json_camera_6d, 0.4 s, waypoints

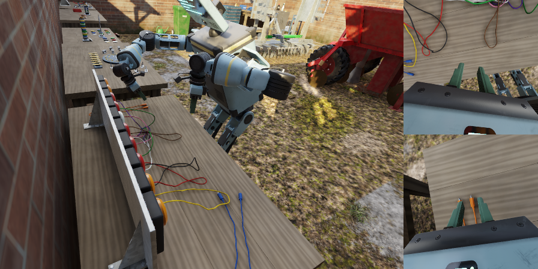R -361 -233 1336, 39 59 71, 45 55 -70, 32. L -42 -117 966, -17 81 56, -5 -57 82, 32. Base. Camera 686, 9 -82 -57
{"right": {"position": [-0.361, -0.233, 1.336], "rotation": [0.803, -0.593, 0.054, 0.452, 0.549, -0.703], "gripper": 0.032}, "left": {"position": [-0.042, -0.117, 0.966], "rotation": [-0.983, -0.113, -0.144, -0.054, -0.571, 0.819], "gripper": 0.032}, "base": [0.000, 0.000, 0.000]}

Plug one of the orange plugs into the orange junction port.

{"right": {"position": [-0.366, -0.175, 1.376], "rotation": [0.786, -0.618, 0.015, 0.447, 0.552, -0.703], "gripper": 0.032}, "left": {"position": [-0.042, -0.117, 0.966], "rotation": [-0.983, -0.113, -0.144, -0.054, -0.571, 0.819], "gripper": 0.032}, "base": [0.000, 0.000, 0.000]}
